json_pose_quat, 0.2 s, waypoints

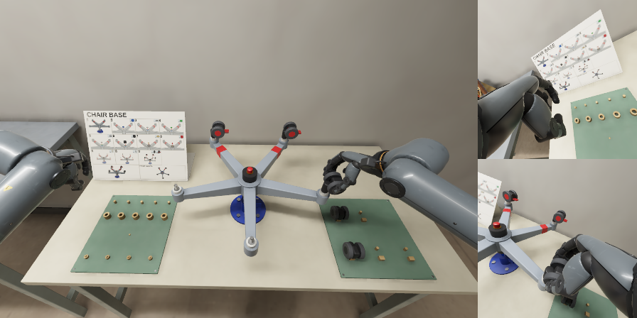R 487 -353 250, 5 34 -94, 99 -16 0, 43, tips 17 16 123, 26 75 125, 6 74 125, -14 43 56. L 602 348 261, 1 0 -100, -98 -17 -1, 10, tips 18 -28 108, 26 -65 109, 6 -43 75, -13 -41 67. Base. Head -10 43. Camera 131 -14 716, 72 -13 -68, -17 -98 0
{"right": {"position": [0.487, -0.353, 0.250], "rotation": [0.115, -0.749, -0.639, -0.132], "gripper": 0.043, "thumb": [0.017, 0.016, 0.123], "index": [0.026, 0.075, 0.125], "middle": [0.006, 0.074, 0.125], "ring": [-0.014, 0.043, 0.056]}, "left": {"position": [0.602, 0.348, 0.261], "rotation": [0.003, -0.766, 0.643, -0.005], "gripper": 0.010, "thumb": [0.018, -0.028, 0.108], "index": [0.026, -0.065, 0.109], "middle": [0.006, -0.043, 0.075], "ring": [-0.013, -0.041, 0.067]}, "base": [0.000, 0.000, 0.000], "head": [-0.175, 0.751]}

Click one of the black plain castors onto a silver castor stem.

{"right": {"position": [0.487, -0.353, 0.239], "rotation": [0.116, -0.749, -0.639, -0.130], "gripper": 0.028, "thumb": [0.021, 0.054, 0.112], "index": [0.025, 0.057, 0.121], "middle": [0.006, 0.056, 0.118], "ring": [-0.013, 0.043, 0.056]}, "left": {"gripper": 0.011, "thumb": [0.018, -0.027, 0.108], "ring": [-0.013, -0.041, 0.066]}}
